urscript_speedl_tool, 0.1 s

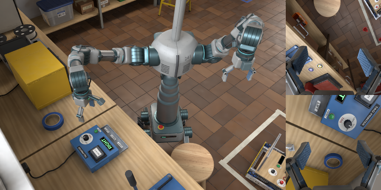R -261 944 787, 0 100 1, -35 1 -94, 90. L 402 761 823, 0 100 0, 100 0 6, 96. Base. Camera 1146, 0 72 69, 100 0 0

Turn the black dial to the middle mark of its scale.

halt
